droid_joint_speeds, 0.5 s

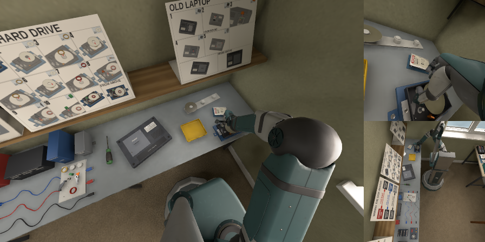R joints -56 43 110 -13 12, 366 490 74, -7 12 -99, 69 72 4, 31, tips 16 14 110, 16 77 108, 6 44 75. Torso joints 629. Base. Head 68 62. Camera -36 233 801, 18 43 -88, 93 -38 0

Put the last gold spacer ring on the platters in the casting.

[-0.25, 0.16, -0.10, -0.10, 0.51, 0.71, 0.000, 0.006, -0.001, 0.000, -0.001, 0.001, 0.001, 0.000, -0.003, 0.000, 0.000, 0.000, 0.000, 0.00, 0.00]
